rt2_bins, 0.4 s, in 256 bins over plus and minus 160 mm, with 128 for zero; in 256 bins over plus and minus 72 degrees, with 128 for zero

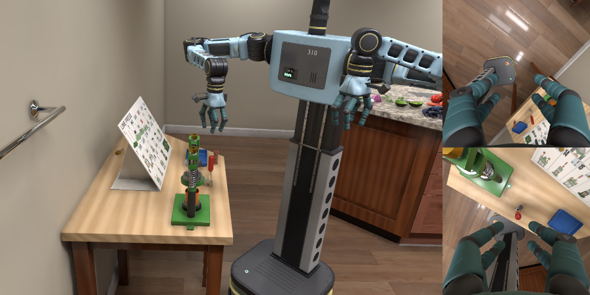R 348 -209 1022, 1 0 -100, -23 -97 0, 38, tips 18 -27 131, 19 27 131, -19 27 131, -19 -27 131. L 303 278 1166, -1 0 -100, 98 -18 -1, 54, tips 18 35 131, 19 -35 131, -19 -36 131, -19 35 131. Base. Camera 1246 633 1455, -69 -61 -39, -68 73 6

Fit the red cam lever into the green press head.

0 116 122 83 128 128 171 169 128 128 128 128 128 128 128 128 128 128 128 128 128 128 128 128 128 128 132 128 128 128 128 128 128 128 128 128 128 128 128 128 128 128
